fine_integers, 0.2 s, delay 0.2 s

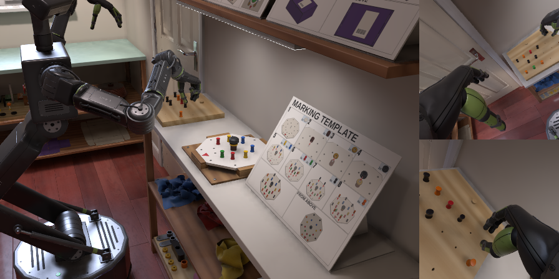R 541 -159 84, 8 1 -100, 94 32 8, 22, tips 15 28 124, 24 65 125, 7 65 125, -10 40 66, -21 39 59. L 288 176 343, 0 0 -100, -100 0 0, 96, tips 15 12 123, 21 -106 124, 4 -106 125, -13 -107 122, -28 -104 102. Base. Camera -25 -1737 685, 35 84 -42, 92 -38 0
54139,-15937,8412,17943,25101,821,2183,1525,2833,12424,2355,6488,12536,665,6543,12539,-997,4013,6608,-2126,3899,5949,28789,17555,34296,-22220,22207,26,9600,1503,1197,12309,2111,-10564,12424,399,-10618,12530,-1255,-10691,12154,-2815,-10436,10223,0,0,0

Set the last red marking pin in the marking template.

54718,-6094,7544,16166,26364,905,2220,1519,2831,12425,2359,6508,12572,663,6551,12536,-999,4014,6592,-2062,3886,5929,28787,17627,34279,-22217,22207,30,9600,1500,1194,12310,2112,-10562,12425,399,-10616,12531,-1257,-10692,12153,-2816,-10435,10223,-1,4,-2
